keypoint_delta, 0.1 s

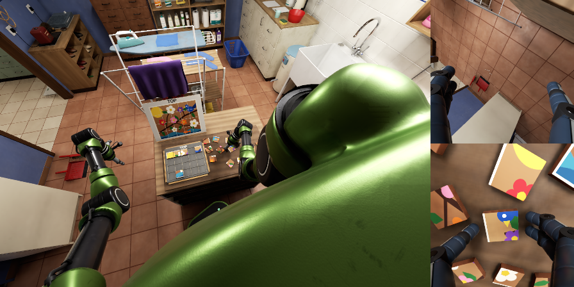R 124 958 485, 0 100 0, 85 0 52, 66, tips 0 -42 145, 12 41 147, -12 41 147. L -591 774 357, -29 88 38, 52 48 -70, 126, tips 0 75 145, 12 -74 147, -12 -74 147. Base. Head -37 61. Camera 987, 0 88 48, 100 0 0

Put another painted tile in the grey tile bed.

R500501499505500503495500496t500505500i500495500m500495500 L500500500500500500500500500 B500500500 E500500
